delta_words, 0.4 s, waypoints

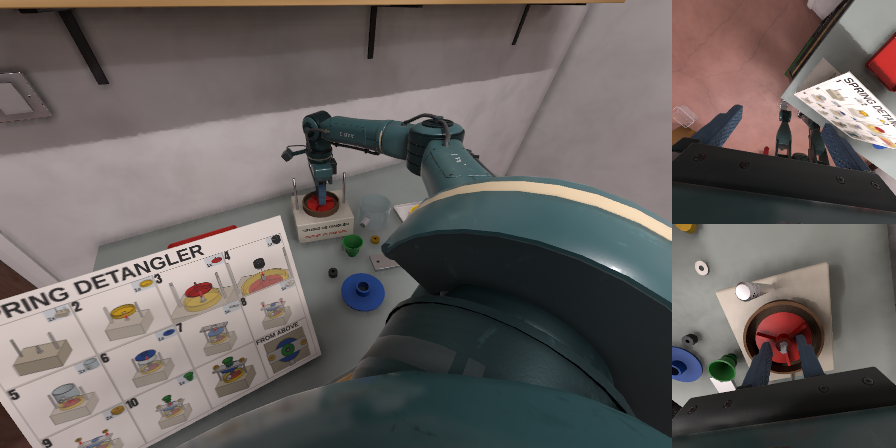R -45 440 623, -1 100 0, -24 0 97, 34. L -482 161 9, 0 100 0, 63 0 78, 110. Base. Head -51 41. Camera 551, 0 66 75, 100 0 0

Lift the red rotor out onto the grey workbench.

R down 2 close 19 L right 0 B500500500 E501500
